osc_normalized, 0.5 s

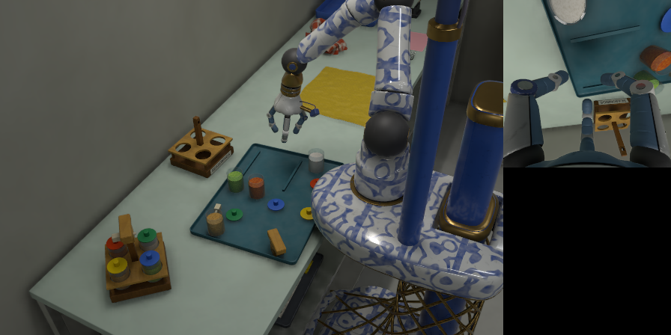R 414 -135 946, 13 6 -99, 57 81 12, 53, tips 0 -40 146, 27 16 145, -27 16 145. Base. Camera -220 1063 1927, 42 -65 -63, -87 -49 -7

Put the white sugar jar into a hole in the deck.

[-0.563, -0.066, -0.051, 0.060, -0.040, -0.254, 0.11, 0.000, -0.004, 0.006, 0.050, 0.036, 0.016, -0.049, 0.029, 0.016, 0.000, 0.000, 0.000]
